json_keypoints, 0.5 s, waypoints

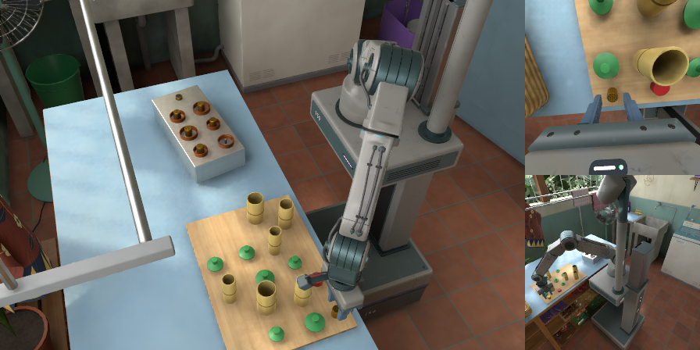R 363 484 849, -1 0 -100, 0 -100 0, 39. Base. Camera 712 947 1896, -23 -63 -74, -94 34 0
{"arm": {"points": [364.4, 484.2, 968.7, 362.9, 513.6, 848.7, 362.8, 454.7, 848.7]}, "base": [0.0, 0.0, 0.000]}

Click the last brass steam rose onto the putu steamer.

{"arm": {"points": [365.0, 485.0, 956.8, 363.5, 495.2, 836.8, 363.5, 475.2, 836.8]}, "base": [0.1, 0.0, 0.000]}
